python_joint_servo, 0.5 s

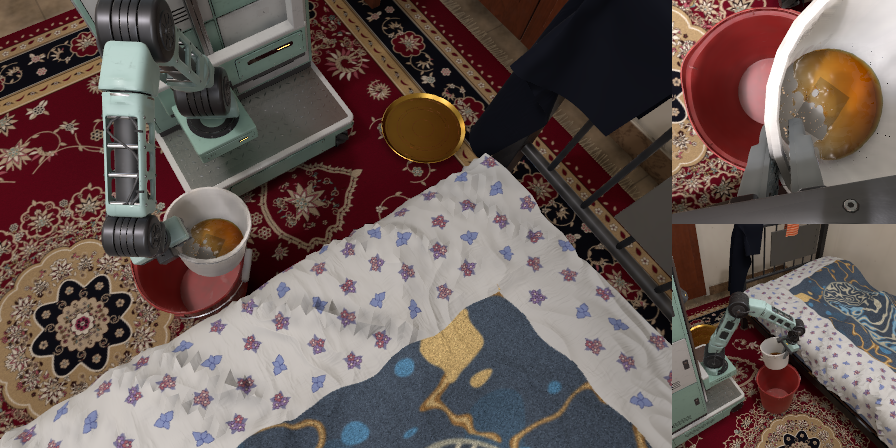R joints 30 18 -4 103 -2 75 -32, 552 -349 446, -26 12 -96, 4 99 11, 10. Torso joints 28. Camera 1024 -233 1364, -33 21 -92, 53 85 0
arm.servo_j([0.517, 0.322, -0.075, 1.794, -0.027, 1.314, -0.552])
arm.gripper.move(0.010)
torso.move(0.028)

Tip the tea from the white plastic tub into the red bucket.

arm.servo_j([0.609, 0.388, -0.165, 1.621, -0.207, 1.280, -0.685])
arm.gripper.move(0.000)
